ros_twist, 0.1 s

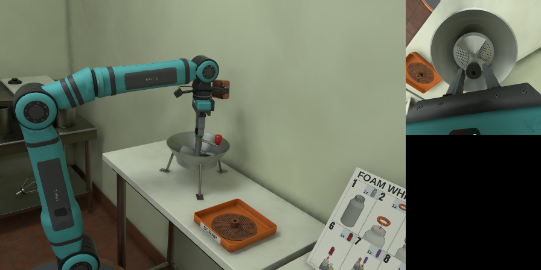R 503 43 203, 0 -1 -100, 11 99 -1, 41. Camera 67 -1234 725, 31 88 -37, 95 -30 7

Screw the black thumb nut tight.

twist: {linear: {x: 0.000, y: 0.000, z: 0.000}, angular: {x: 0.03, y: 0.00, z: 2.05}}
gripper: {position: 0.041}
